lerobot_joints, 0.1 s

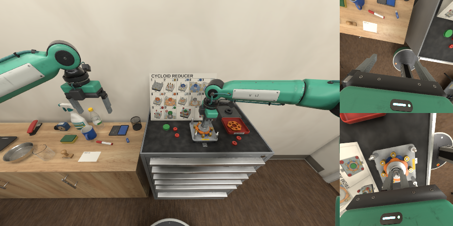R joints 107 42 -111 106 -80 77 -29, 569 -195 89, 0 1 -100, -100 1 0, 19. L joints 102 59 -80 112 104 -106 55, 510 305 237, 0 0 -100, 0 -100 0, 110. Torso joints 690. Base. Camera 141 -1 531, 76 -1 -65, -1 -100 0
{"right_j1.pos": 106.9, "right_j2.pos": 41.8, "right_j3.pos": -110.7, "right_j4.pos": 105.7, "right_j5.pos": -80.1, "right_j6.pos": 77.5, "right_j7.pos": -28.9, "right_grip.pos": 17, "left_j1.pos": 102.2, "left_j2.pos": 59.3, "left_j3.pos": -80.4, "left_j4.pos": 111.7, "left_j5.pos": 103.6, "left_j6.pos": -106.0, "left_j7.pos": 54.9, "left_grip.pos": 100, "t1.pos": 690.1, "forward.pos": 0.0, "left.pos": 0.0, "turn_left.pos": 0.0}

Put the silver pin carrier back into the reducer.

{"right_j1.pos": 106.6, "right_j2.pos": 41.7, "right_j3.pos": -110.8, "right_j4.pos": 105.6, "right_j5.pos": -80.4, "right_j6.pos": 77.2, "right_j7.pos": -28.9, "right_grip.pos": 8, "left_j1.pos": 102.2, "left_j2.pos": 59.2, "left_j3.pos": -80.4, "left_j4.pos": 111.6, "left_j5.pos": 103.6, "left_j6.pos": -106.0, "left_j7.pos": 54.9, "left_grip.pos": 100, "t1.pos": 690.1, "forward.pos": 0.0, "left.pos": 0.0, "turn_left.pos": 0.0}
